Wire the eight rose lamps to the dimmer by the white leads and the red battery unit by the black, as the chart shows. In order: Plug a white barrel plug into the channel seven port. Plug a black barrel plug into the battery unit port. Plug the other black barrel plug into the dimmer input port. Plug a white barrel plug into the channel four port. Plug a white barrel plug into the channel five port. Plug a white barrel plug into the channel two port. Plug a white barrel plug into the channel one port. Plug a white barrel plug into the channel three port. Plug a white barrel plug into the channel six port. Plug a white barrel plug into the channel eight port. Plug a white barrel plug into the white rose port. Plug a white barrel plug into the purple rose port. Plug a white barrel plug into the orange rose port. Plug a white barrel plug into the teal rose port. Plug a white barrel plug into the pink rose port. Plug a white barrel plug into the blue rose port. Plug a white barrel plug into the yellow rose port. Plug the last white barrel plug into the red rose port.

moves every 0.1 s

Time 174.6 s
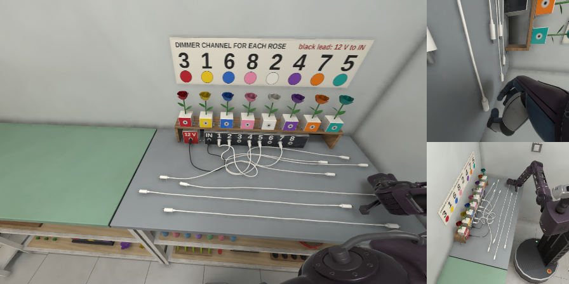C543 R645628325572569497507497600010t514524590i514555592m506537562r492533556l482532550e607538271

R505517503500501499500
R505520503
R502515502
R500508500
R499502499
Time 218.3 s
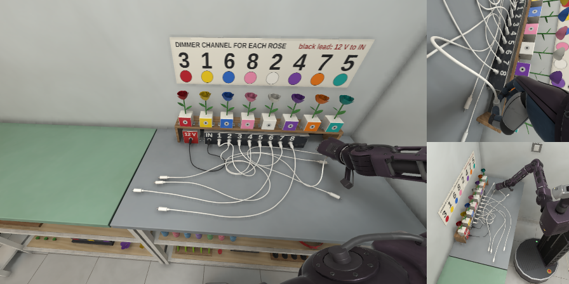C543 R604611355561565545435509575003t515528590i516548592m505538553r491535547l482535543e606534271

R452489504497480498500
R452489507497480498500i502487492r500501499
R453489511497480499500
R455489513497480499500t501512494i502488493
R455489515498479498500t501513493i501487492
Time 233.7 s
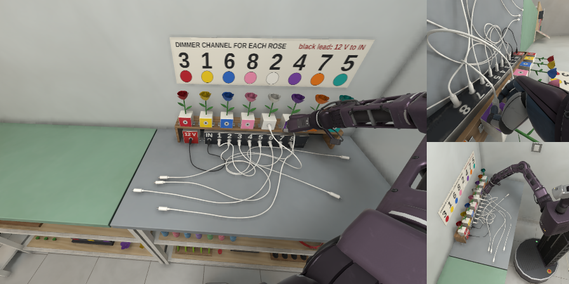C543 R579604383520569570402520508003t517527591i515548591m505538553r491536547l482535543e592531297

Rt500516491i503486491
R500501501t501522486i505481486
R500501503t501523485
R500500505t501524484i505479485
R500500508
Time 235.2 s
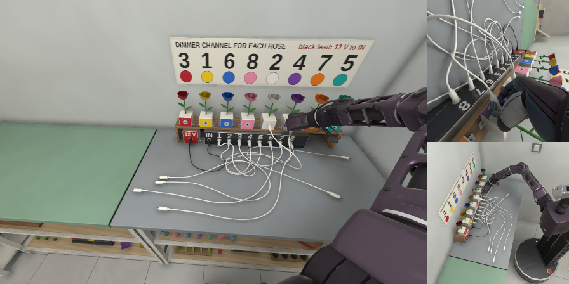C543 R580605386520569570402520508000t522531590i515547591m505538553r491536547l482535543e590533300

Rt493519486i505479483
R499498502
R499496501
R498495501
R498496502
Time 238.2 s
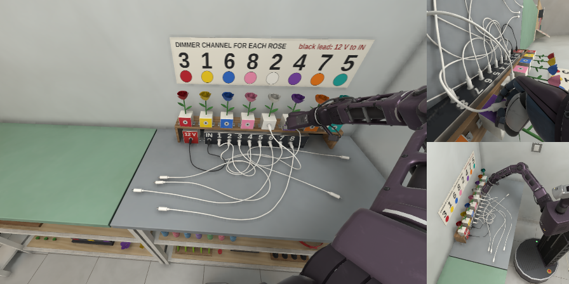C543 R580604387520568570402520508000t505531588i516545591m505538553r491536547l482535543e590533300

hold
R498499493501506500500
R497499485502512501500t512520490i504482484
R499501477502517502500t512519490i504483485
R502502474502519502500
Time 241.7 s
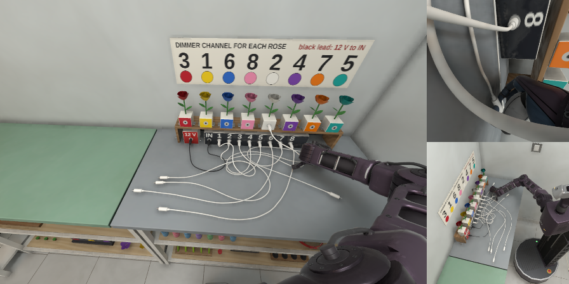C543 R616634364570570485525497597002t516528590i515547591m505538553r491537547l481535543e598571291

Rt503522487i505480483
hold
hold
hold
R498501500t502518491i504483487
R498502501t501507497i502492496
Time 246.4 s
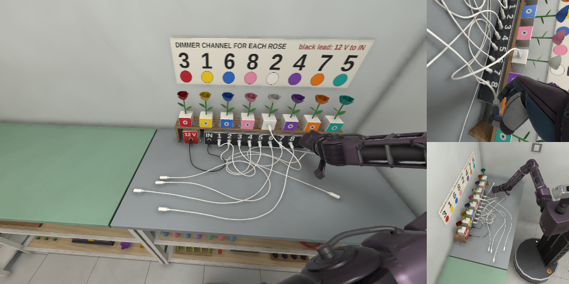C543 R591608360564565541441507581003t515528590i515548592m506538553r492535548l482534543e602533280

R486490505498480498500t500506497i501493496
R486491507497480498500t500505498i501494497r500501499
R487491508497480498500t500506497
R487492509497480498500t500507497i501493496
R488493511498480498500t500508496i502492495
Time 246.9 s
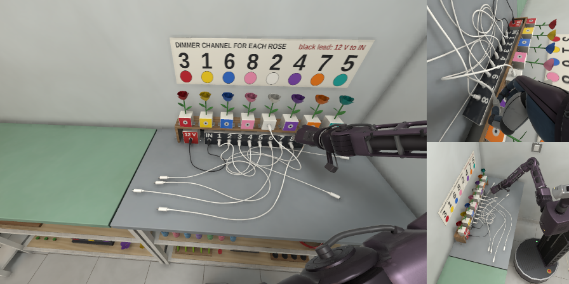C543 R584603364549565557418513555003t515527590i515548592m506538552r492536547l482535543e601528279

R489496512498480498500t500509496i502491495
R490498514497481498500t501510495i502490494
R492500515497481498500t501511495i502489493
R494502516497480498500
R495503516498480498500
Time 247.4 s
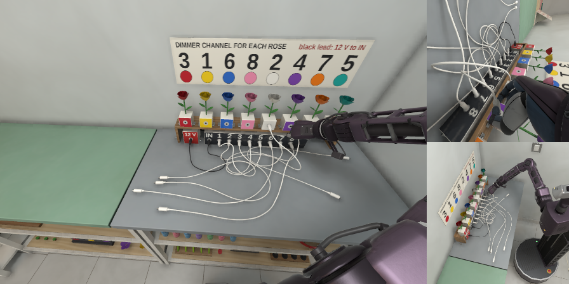C543 R580603371532567567406518527003t514528590i515548592m506538552r492536547l482535543e598528285

R496504517498481498500
R498504518498485499500
R499504518499489499500
R499502512
hold
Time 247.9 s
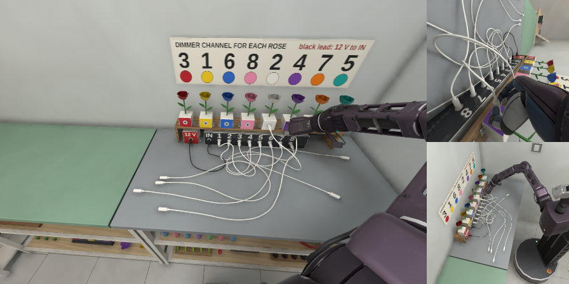C543 R579606380517568571402521504003t514528590i515548592m506538552r492536547l482535543e596535293

R499498500500500500500t501509496i502491494
Rt500506498i501493497
Rt500505498i501494497m500500501
hold
Rt501505498r499500501l500500501
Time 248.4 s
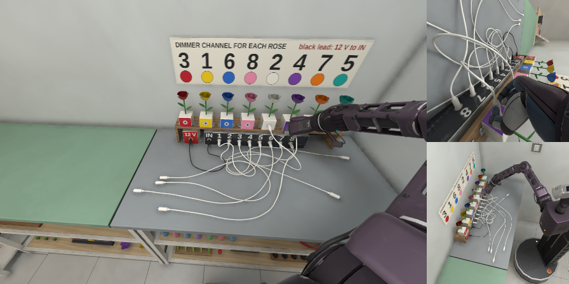C543 R579605380517568571402520504003t514527590i515548593m506538553r492536547l482535543e596535293

Rm500500501
R499500500
R499501502499499500500
R500501503498499500500
R500500504
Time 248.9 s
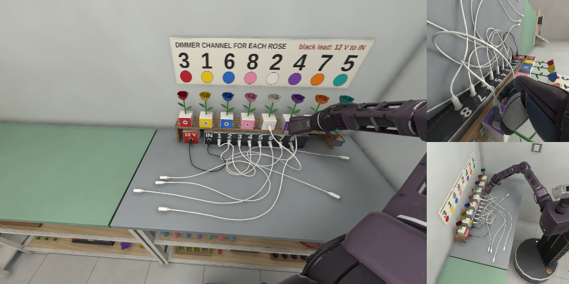C543 R579606381517569570402520503003t514527590i515548593m506538554r491536548l481535544e595535294

R500499503
R499499502
R499498501
R499497502
hold
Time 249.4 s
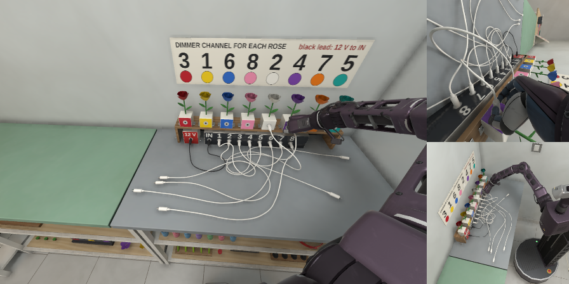C543 R579605383517569570402520503003t515527590i515548592m506538554r491536548l481535544e594535296

Ri501494496l501499500
R500499500t500507497i502493496
Rt500508496i502491495m500500499r500500499
Rt500510495i502490494l500500499
Rt500509497i501491495
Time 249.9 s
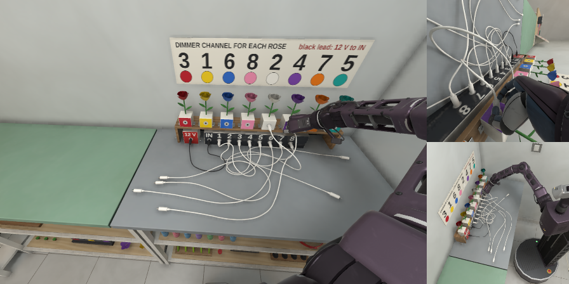C543 R579605383517569570402520503003t515528590i516548592m506538553r491536547l482535543e594535296

Rt500511495i501489493
Rt501511495
Ri501488493r500501500
Rt501512494i499488492
R499500502t502515493i500486490
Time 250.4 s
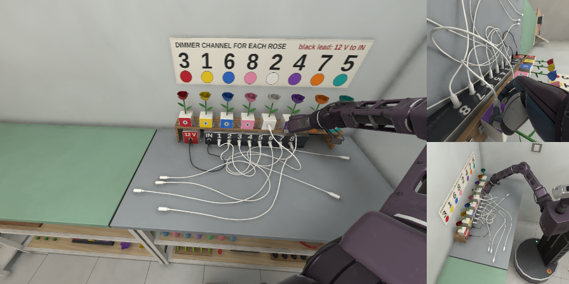C543 R579605383517569570402520503003t514528590i516548593m506538553r491536547l481535543e594535296

R500499506t503517491i504483488
R500499508t503519489i504481486
R500499509t503521487i504480484
R500499510t503524485i505478482
R501500511
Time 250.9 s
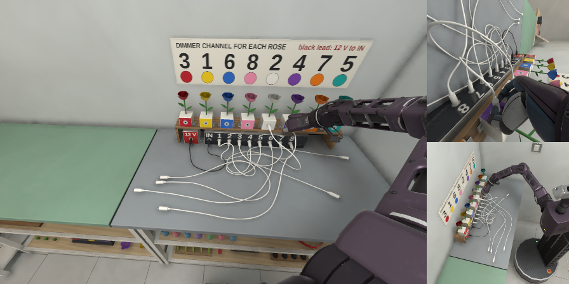C542 R579605385516570570402520503003t517528591i516548592m506538553r491536547l481535543e593537299

hold
hold
hold
hold
R501500501
R500500497
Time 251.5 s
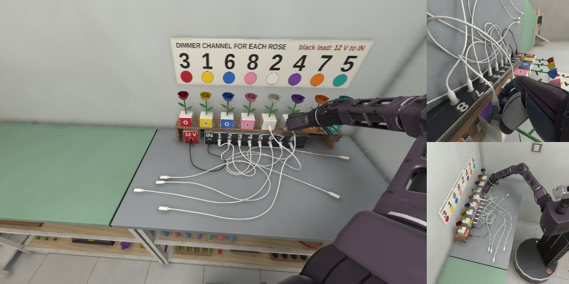C543 R579605386516569570402520503002t517528591i516548592m506538553r491536547l481535543e593537299

hold
hold
R500500498
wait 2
Rt501513493i503487492
Rt501500500i500499500
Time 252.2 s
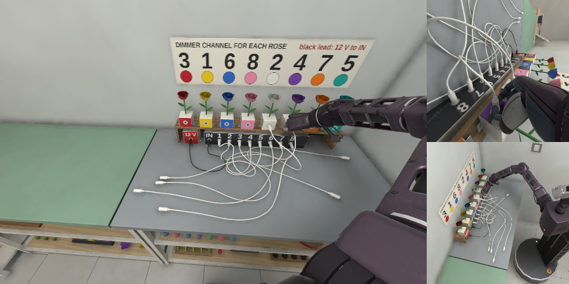C543 R579605385517569570402520503002t516528591i515548593m506538553r491536547l481535543e593536297

Rt500498500i500502500
Rt500495500i500504500
Rt499493501i499507499m500499502r500500501l500500501
Rt499496499i500507498m500499506r500498505l501498502
Rt499499499i500504499m500498506r500499503l501498504
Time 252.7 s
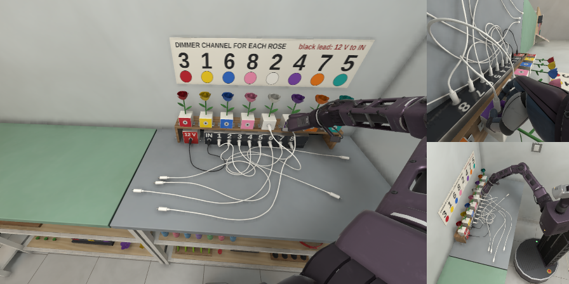C543 R579605385517569570402520503012t516522591i515556592m506537556r491535550l482534544e593536297

Rt499501499i500500499m500499506r500498505l500499503
Rt499501500m500500504r500499504l500500502
Rt499501500l500501503
Ri500499500m500501502
Rr500500501l500500501
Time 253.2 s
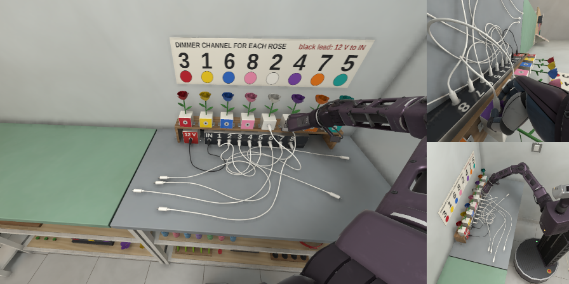C543 R579605385517569570402520503010t515524591i515555591m506536562r491534554l482534549e593536297

R498495494r500500501l500500501
R498488484500501500500
R499484476501506500500
R503486471502513501500
R507491470502518502500
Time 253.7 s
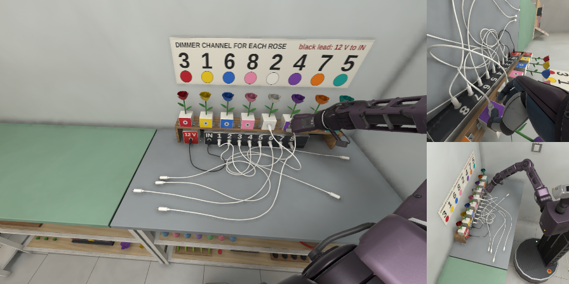C543 R580600377522568570403520512009t515524591i515555591m506537562r491534555l481533549e596529289

R511495470502519502500
R514499473502520501500
R518502476502520501500
R522505480502520501500
R524508484503520501500
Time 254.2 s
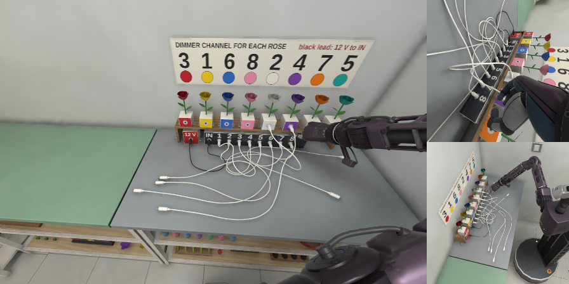C543 R590600363545566560413515548009t514524591i515555591m506537562r491534555l481533549e600525277

R525511487503520501500
R525512490502520502500
R526512493502519502500
R526513495502519501500
R527513496503520501500
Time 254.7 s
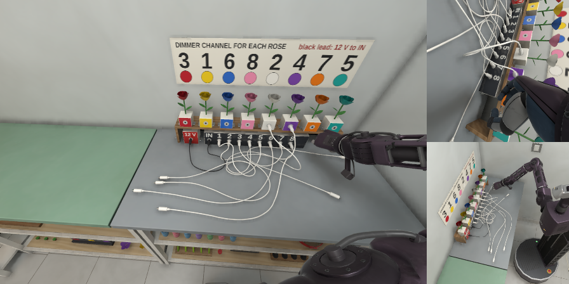C543 R604607358561566545434510574009t515524591i515555591m506537562r491534555l481533549e604531272

R527513498503520501500
R526512500502520501500
R526512502502520501500
R525511504502520501500
R525511506503520501500
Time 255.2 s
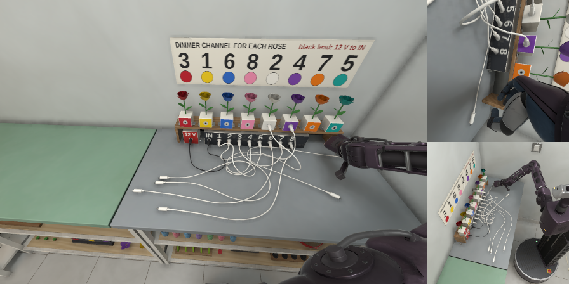C543 R618613359571566524463505593009t514524591i515555591m506537562r491534555l481533549e605538275

R525511507503520501500
R524512508503520501500
R524513510502520501500
R524514511502520501500
R522514512503519501500
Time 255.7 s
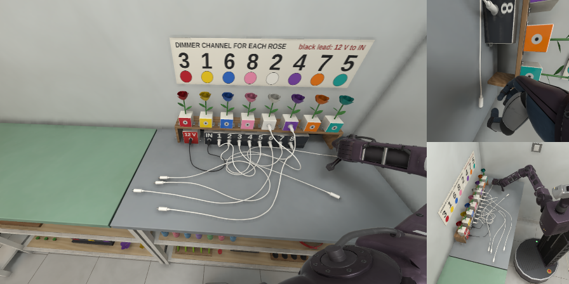C543 R631620362574567501497501600009t514524591i515555591m506537562r491534555l481533549e604549282

R520515513503519501500
R519516514503520501500
R518517515503520501500
R513515512502515501500
hold
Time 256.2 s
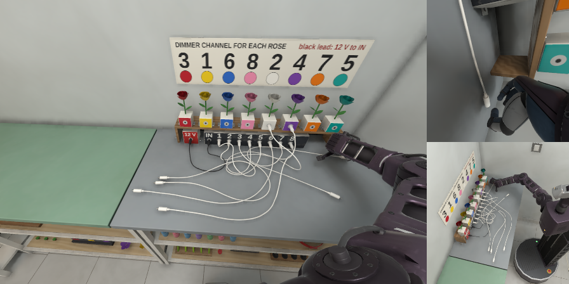C543 R640628368569570482528498596009t514524591i515555591m506537562r491534555l481533549e598567292

R500501502501502499500
hold
hold
R503507503
R506516505
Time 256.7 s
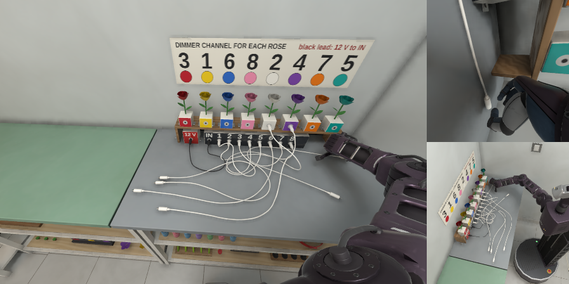C543 R641630369570569482528497596009t514524591i515555591m506537562r491534555l481533549e597569293

R505518504
R502515502
R500508500
hold
hold
Rt501504500i500495500l501499501
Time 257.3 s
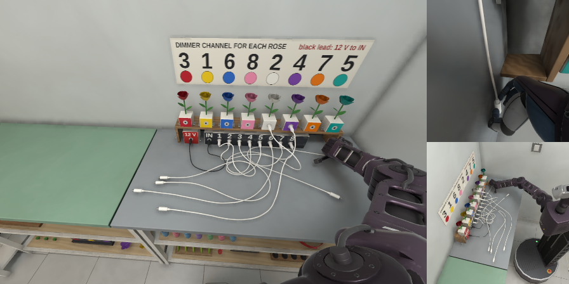C543 R642635370570569482528496596009t513524590i515555591m506537562r491534555l481533549e594575296

R500500500
R500499500
Ri501496500
hold
Rt501505497i501493496m500500499r500500499l500500499
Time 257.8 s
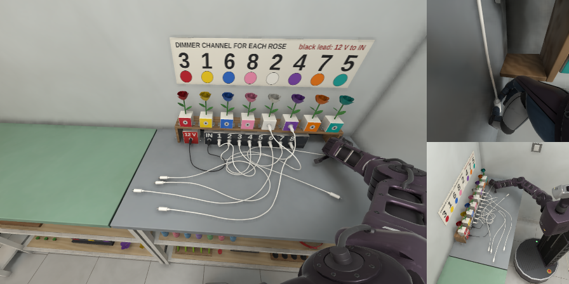C543 R642635370570569482528496596003t514528590i515550592m506537562r491534555l482533550e593575296

Rt502514492i503485490m500500497r500500497l500500498
Rt503517489i504483488l501500498
Rt502513493i503487492m500500497l501500498
Rt502510496i502490495m500500497r500500498l501501498
Rt501509496r500500498
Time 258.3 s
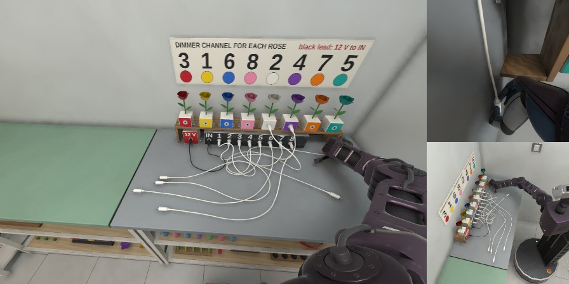C543 R642635370570569482528496596002t514528590i515549591m506537559r492534553l483533548e593575296

Rm500500497r500500498l500500498
Rt502510495i502489494r500500498l500500498
Rt502512494i502488493m500500498r500500498
R499499499500499500500t502513493i502486492m500500498r500500498l500500498
R497491497500497500500t502514492i502485491m500500498r500501498l500501498
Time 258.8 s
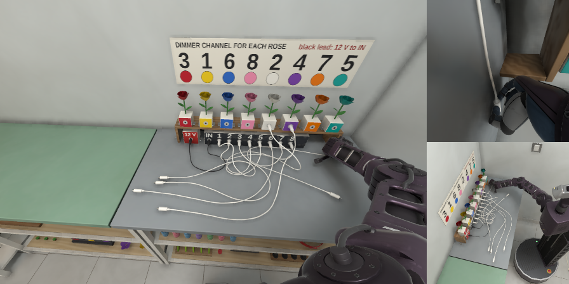C543 R642635370570569482528496596002t514528590i516549591m506537555r492534549l482533545e594574296

R496481494500495499500t502513493i502486492
R494475489499489499500t501509496i501491495m500501498r500501498
R492476485498484499500t501507497i501492496l500501499
R489478482497481498500t501508496i502491495r500501499
R486480481497480498500t501510495i502490494
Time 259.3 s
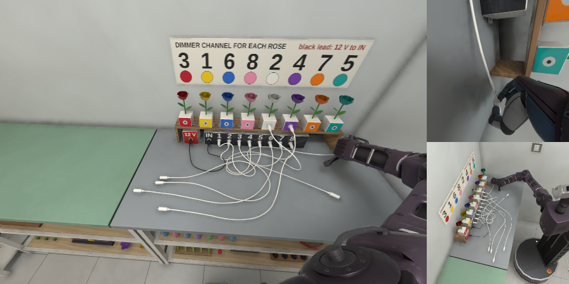C543 R639625365574567496507498600003t515528590i515549592m506538552r492535547l482535543e602559287

R484482481497479499500t501511494i502489493r500501500
R482484482497479499500t502512494i503488493
R481485483497479499500t502513493i502487492
R480486483497479499500
R479487484497480499500i503488492
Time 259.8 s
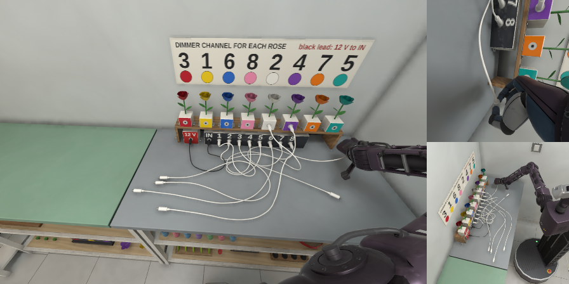C543 R630617358573566519472503596003t514528590i515548592m506538552r492536547l482535542e605540278

R478487485497480498500
R477487489497479498500t502512493
R477487493497479498500
R477486498497479498500
R478486502497479499500
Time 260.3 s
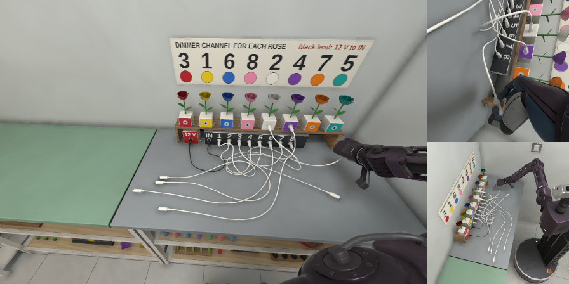C543 R619611354565565541441509580003t515528590i515548592m506538552r492536547l482535542e606533269

R479487507497480499500
R480487510497480498500
R481488513498479498500
R482489515498479498500
R483490517497480499500
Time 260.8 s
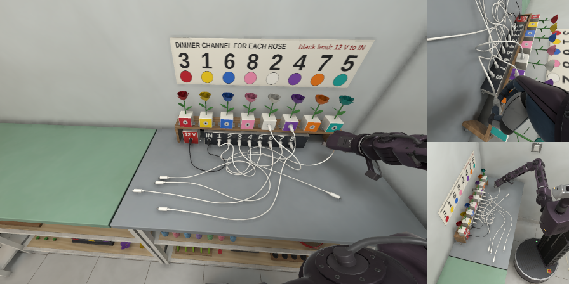C543 R609605359549565558417514554003t516528590i515548592m506538552r492536547l482535542e606534268

R484492519497480499500
R485495521497479498500
R487498522498479498500
R490502523498480498500t500513493
R492504524498481499500
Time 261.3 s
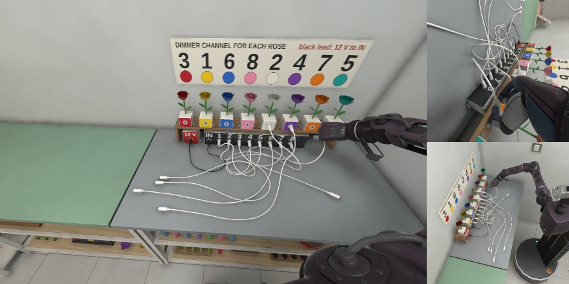C543 R603603369530567568405519524003t516528590i515548591m506538552r492536547l482535542e606543276

R494505524498485499500
R496505522499490499500
R498503514499495499500
Rt500511494i502490493
R499499500t499506497i501493496
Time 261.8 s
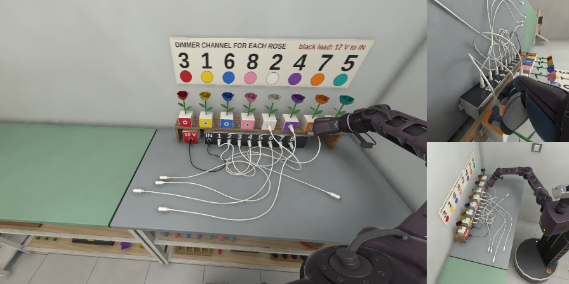C543 R601605379517569571402520504003t515528590i515548592m506538552r492536547l482535542e603554285

Rt499505498i501495497
Ri501494497
hold
R499501500500501500500t500506497
R499503500499502500500
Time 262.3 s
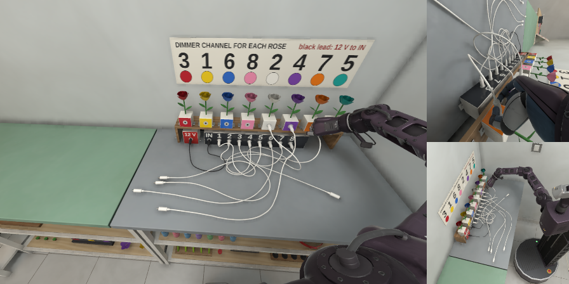C543 R601605379518569571402520505003t514528590i515548592m506538552r492536547l482535542e603554286

R499503501499503500500
R500501502
R499500502i501494496
R499499503
R499499503
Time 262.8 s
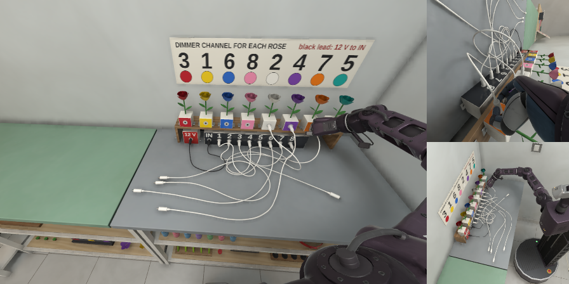C543 R601606380519569569402520507003t513528590i515549592m506538552r492536547l482535542e602555287

R499499503t501506498i501493496
R499498502
R499496501
R499496501t501507497i501492496
Rt501509496i502491495
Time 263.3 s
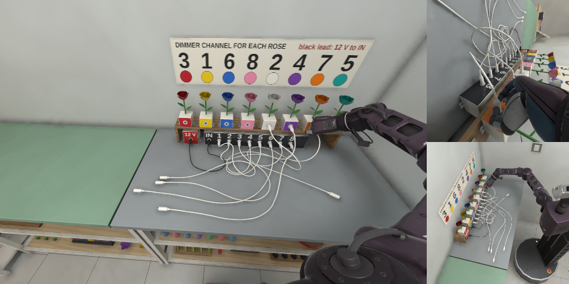C543 R601605381519569569402520507003t514528590i515549591m506538552r492536547l482535542e602556288

Rt501511495i502489494
Rt502512494i503488493
Rt502514493i502487491
Rt503517490i504483488m500500501
Rt504521487i505480485
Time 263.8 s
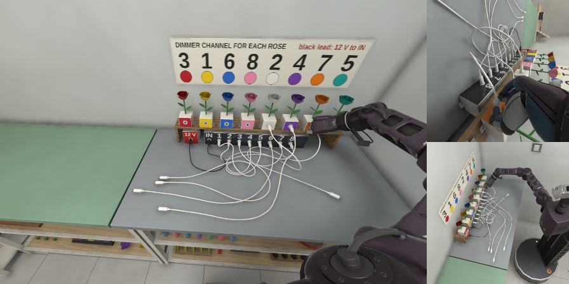C543 R601605381519569569402520507003t514528590i516549592m506538552r492536547l482535542e602556288

Rt503519488i503481486
R499500503t503522486i504479484
R500500505t504523485i505478483
R500500507
R500500509
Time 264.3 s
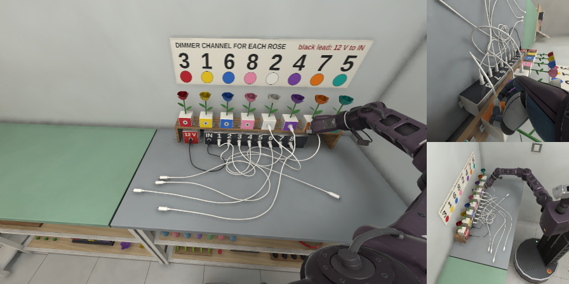C543 R601605382519569569402520507003t514528590i516549592m506538553r492536547l482535542e601557289

R500500510
R500500511
hold
hold
hold
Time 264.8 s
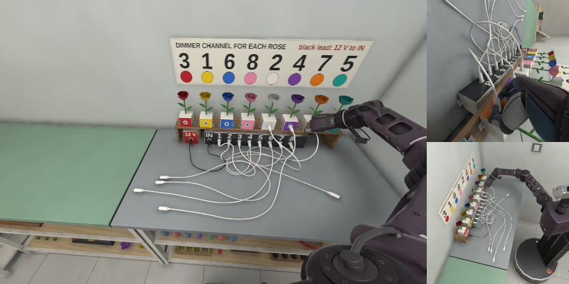C543 R602605384519569569402520507002t516529590i516549592m506538553r492536547l482535542e600559292

R500499501
R500499497
hold
R499500497
hold
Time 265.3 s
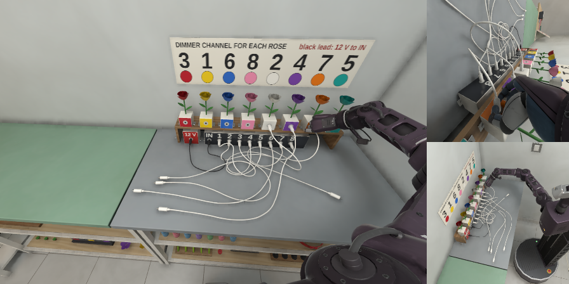C543 R601605383520569570402520507002t515529590i515549593m506538553r492536547l482535542e601558289

Rt502520487i505479484m500500499
R499499498t503522485i506478482
Rt501512493i503487492
Rt501500500i500499500m500500501
Rt500498500i500502500m500500501
Rt500495500i500504500
Rt500494501i500506499m500499502r500500501l500500501
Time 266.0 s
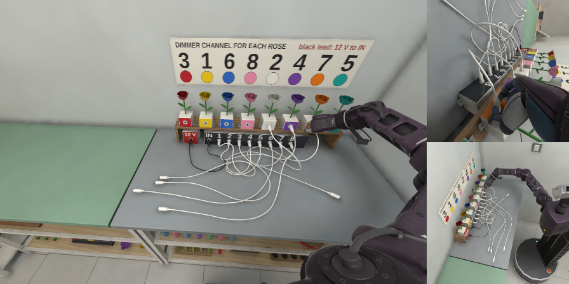C543 R601605383520569570402520507005t515527590i515552593m506538553r492536547l482535542e601557289

Rt499496500m500499505r500497503l500498504
Rt499499500i499502499m500499506r500498505l500499503
Rm500499506r500499503l501499505
Rm500500504r500500502
Rm500500503r500501503l501499503
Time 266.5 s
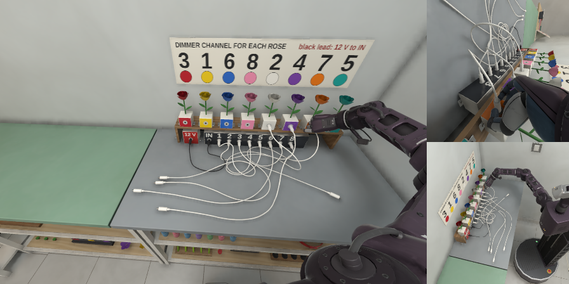C543 R601605383520569569402520507010t514524590i514555592m506536561r492534552l482533548e601557289

Rl500499502
Rr500500503l500500501
R498495495l500500501
R496488486
R496485479501504500500
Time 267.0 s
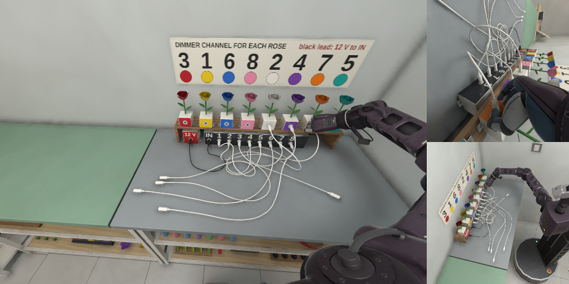C543 R601603381520569570402520507010t514524590i514555592m506536562r492534555l482533550e602555286

R497487475501511500500
R498491473502516501500
R499494473502518502500
R503497474502519502500
R508500477502518501500
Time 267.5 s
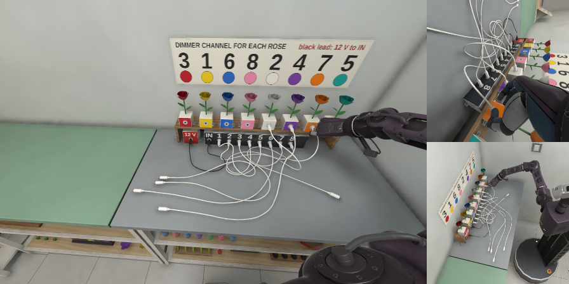C543 R601599368536567564407518533010t514524590i514555592m506536562r492534555l482533550e606537273

R513502480502518501500
R517505484502518501500
R520506487503518501500
R521508490503518500500
R521508492502519500500
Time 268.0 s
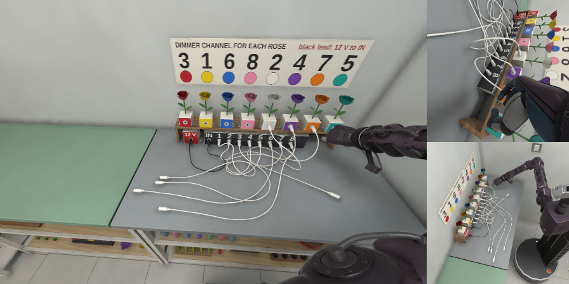C543 R611602360554566553422514561010t514524590i514555592m506536562r492534555l482533550e604528271

R521509493502519500500
R521509493502518501500
R522509493502518501500
R523509493502518501500
R522509494503519500500
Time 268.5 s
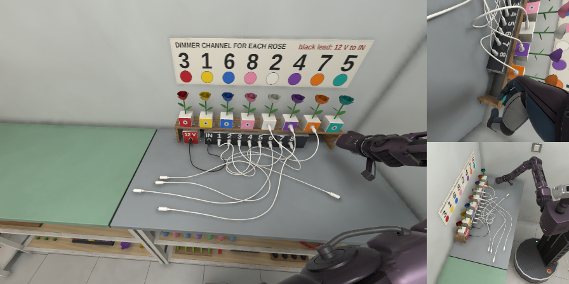C543 R623607356567565536445511583010t514524590i514555592m506536562r492534555l482533550e601526276

R517507495502515500500
R509503497501508500500
R502500499
hold
hold
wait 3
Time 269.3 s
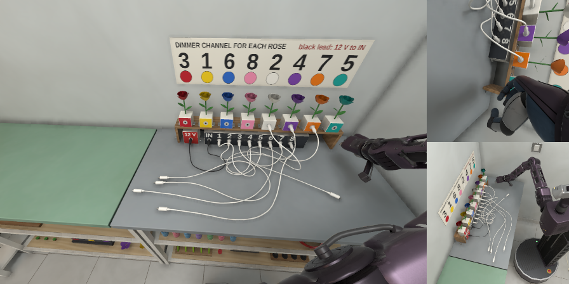C543 R628609354571565528457509590010t514524590i514555592m506536562r492534555l482533550e600526278

R498499501
hold
hold
hold
B500501500
B501508500
